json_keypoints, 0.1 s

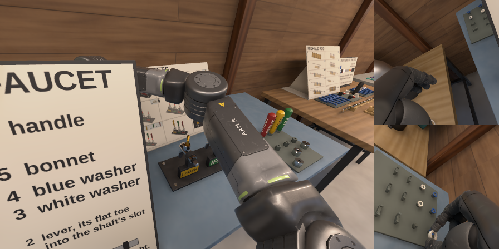R 692 -105 109, 21 -1 -98, 55 83 10, 2, tips 15 35 124, 16 60 125, 7 45 63, -10 42 56, -22 41 51. L 341 270 236, 0 0 -100, -100 0 0, 96, tips 15 12 123, 21 -106 124, 4 -106 125, -13 -107 122, -28 -104 102. Base. Head -45 29. Camera 131 -62 439, 55 -62 -57, -69 -71 10
{"right": {"points": [666.8, -103.1, 225.9, 685.7, -114.0, 107.4, 697.8, -95.6, 109.7], "thumb": [15.1, 35.5, 124.1], "index": [16.0, 60.4, 124.8], "middle": [6.9, 44.9, 63.4], "ring": [-9.9, 42.0, 56.1], "little": [-21.8, 41.1, 51.4]}, "left": {"points": [341.0, 270.4, 356.2, 283.2, 269.8, 236.1, 399.2, 270.0, 236.3], "thumb": [15.1, 12.0, 123.1], "index": [21.1, -105.7, 124.2], "middle": [4.0, -106.2, 125.3], "ring": [-12.5, -106.9, 121.5], "little": [-28.1, -104.4, 102.2]}, "base": [0.0, 0.0, 0.000], "head": [-0.778, 0.504]}

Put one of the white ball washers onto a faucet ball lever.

{"right": {"points": [631.4, -143.5, 252.0, 650.6, -152.4, 133.5, 661.8, -136.0, 135.7], "thumb": [16.9, 46.3, 120.2], "index": [17.4, 50.8, 121.6], "middle": [6.9, 44.8, 63.3], "ring": [-10.7, 42.5, 55.9], "little": [-21.7, 41.8, 50.8]}, "left": {"points": [340.8, 269.8, 356.4, 282.9, 269.5, 236.4, 398.9, 269.7, 236.5]}, "base": [0.1, -0.1, 0.000], "head": [-0.776, 0.504]}
